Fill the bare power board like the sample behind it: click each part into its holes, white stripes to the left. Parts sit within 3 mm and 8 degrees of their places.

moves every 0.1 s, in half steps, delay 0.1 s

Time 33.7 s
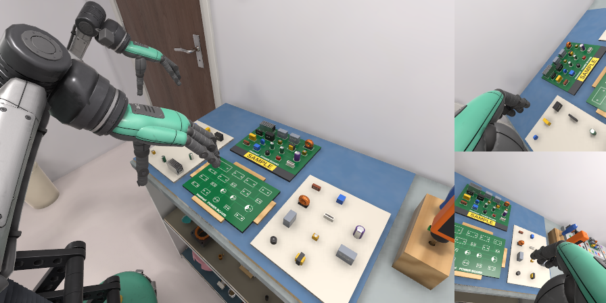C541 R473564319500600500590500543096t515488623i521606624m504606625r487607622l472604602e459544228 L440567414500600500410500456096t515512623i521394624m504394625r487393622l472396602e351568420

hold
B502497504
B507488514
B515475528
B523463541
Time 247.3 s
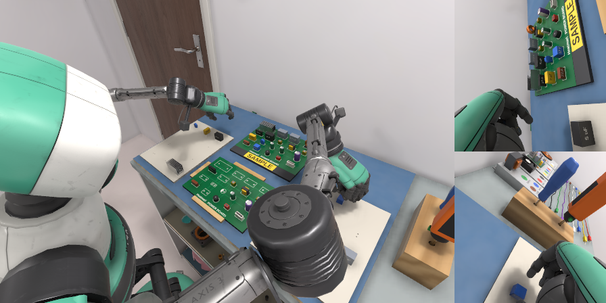C541 R565623346500600500572500430021t515521624i515571625m507544574r490540566l479539559e514563285 L484611435499583556400502494026t515482625i515424626m506457574r490460566l479461560e377574418

L527502536465428494500
L527504536468428488500e566472515
L524504537471428483500
L521502538471428479500
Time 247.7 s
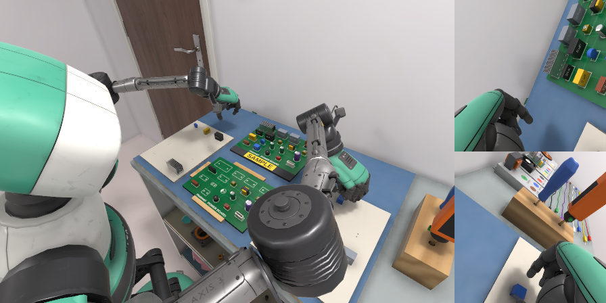C541 R565623346500600500572500430021t515521624i515571625m507544574r490540566l479539559e514563285 L489612441484595528417502445026t515482625i515424626m506457574r490460566l479461560e391569421

L521506535472430475500
L522508536476430472500
L521510535481428470500
L521510535485428468500
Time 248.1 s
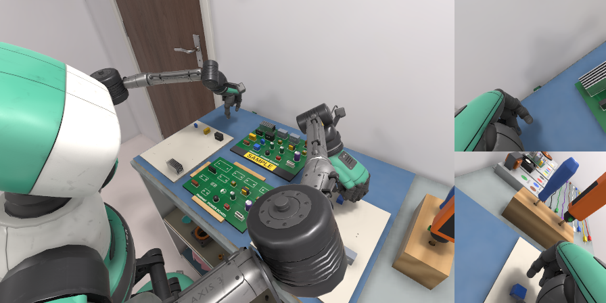C541 R565623346500600500572500430021t515521624i515571625m507544574r490540566l479539559e514563285 L494614448495600504455502411026t515482625i515424626m506457574r490460566l479461560e399568422

L519512534490430466500e527496500
L519512534493430465500
L520512532498428463500
L522514531503428463500
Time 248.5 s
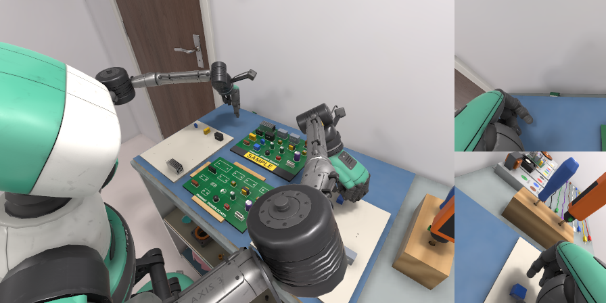C541 R565623346500600500572500430021t515521624i515571625m507544574r490540566l479539559e514563285 L499617454519598502504501400026t515482625i515424626m506457574r490460566l479461560e405569422

L524516532507428463500
L526516533511430465500
L528520534514430467500
L531520536517434471500e578510483
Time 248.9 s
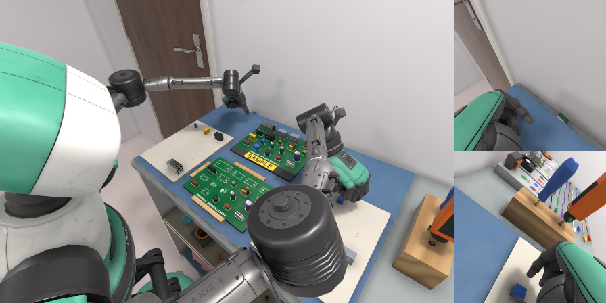C541 R565623346500600500572500430021t515521624i515571625m507544574r490540566l479539559e514563285 L505620462537590523552500415026t515482625i515424626m506457574r490460566l479461560e416571421

L531520536515450479500
L529514532511472487500
L515510519504488496500
hold
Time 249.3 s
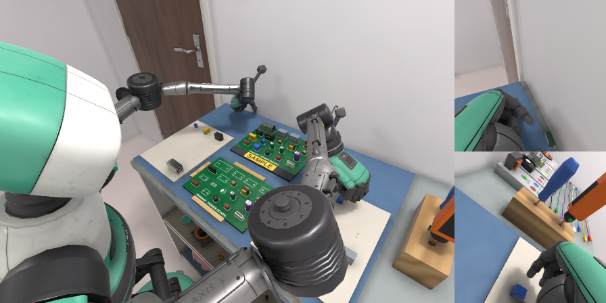C541 R565623346500600500572500430021t515521624i515571625m507544574r490540566l479539559e514563285 L511624469538584539572499430026t515482625i515424626m506457574r490460566l479461560e428573417

hold
hold
L507508508500500500500t500498500i500503500
L516518517t500495499i500504499r500500499
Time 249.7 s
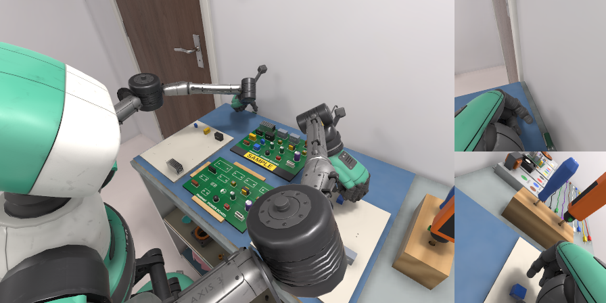C541 R565623346500600500572500430021t515521624i515571625m507544574r490540566l479539559e514563285 L511624470538584539572500430026t515482625i515424626m506457574r490460566l479461560e429574417

L521524521497498501500t500498500i500502500r501500500
L519522521r501500500
L515520514r500500501
L509518509499500502500r499500500
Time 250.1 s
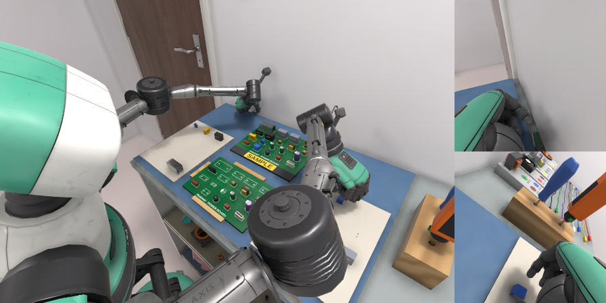C541 R565623346500600500572500430021t515521624i515571625m507544574r490540566l479539559e514563285 L515629474537585538573499431023t515480625i515426626m506457574r491460566l479461560e435576414

L504512504
L502508501
L502504501
L500500500
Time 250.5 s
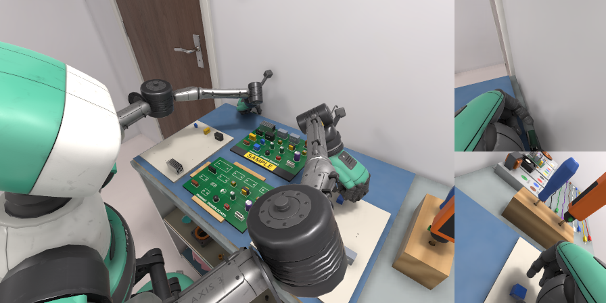C541 R565623346500600500572500430021t515521624i515571625m507544574r490540566l479539559e514563285 L516632474536585538573499431023t515480625i515426626m506457574r490460566l479461560e437578413

hold
hold
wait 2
L502504501499498502500
L503508499
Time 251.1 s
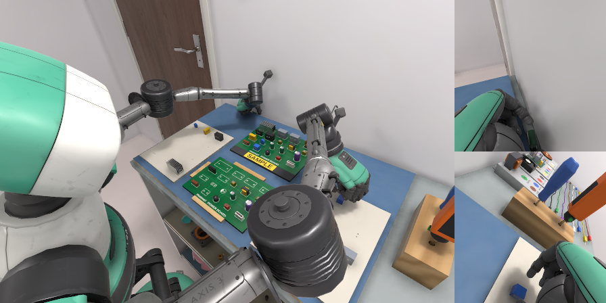C541 R565623346500600500572500430021t515521624i515571625m507544574r490540566l479539559e514563285 L516632474536585538573499431023t515480625i515426626m506457574r490460566l479461560e437578413

L504510497501498503500
L501508498501498503500
L500504500
hold
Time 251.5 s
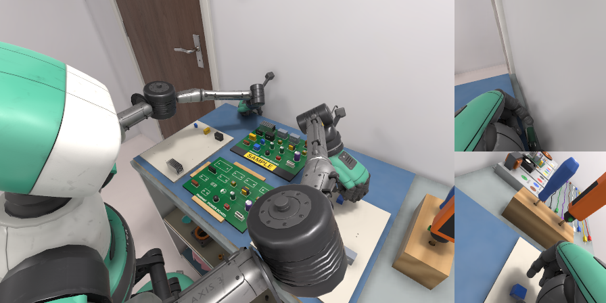C541 R565623346500600500572500430021t515521624i515571625m507544574r490540566l479539559e514563285 L516634474534586538574501432023t515480625i515426626m506457574r490460566l479461560e439579412

L500500500
hold
Lt500496500i500503500
Lt500491500i500509500
L498502499t500497500i500505500
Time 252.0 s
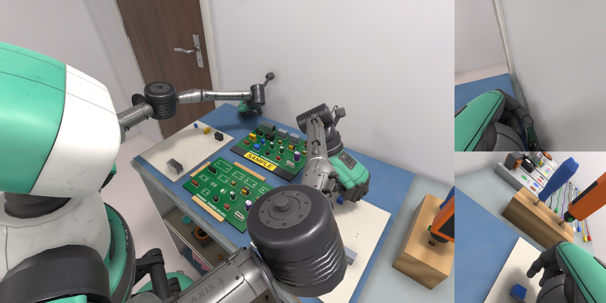C541 R565623346500600500572500430021t515521624i515571625m507544574r490540566l479539559e514563285 L516634474534586538574501432019t516477625i515429626m506457574r490460566l479461560e439579412

Lt500493499i500506499m500500498r500500498l500499498
Lt499493498i500506498m500500497r500500497l501500497
Lm500500497l501500497
Lt499496499m500500497r500500497l500500497
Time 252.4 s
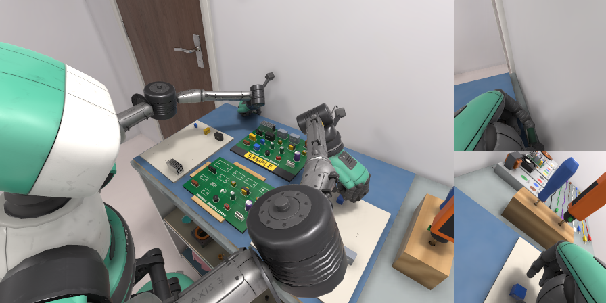C541 R565623346500600500572500430021t515521624i515571625m507544574r490540566l479539559e514563285 L516634474534586538574501432008t516470624i516436624m506457572r490460564l479461557e439579412

Li500501500m500500497
Lm500500497r500499498
Ll501499499
Lr500499499
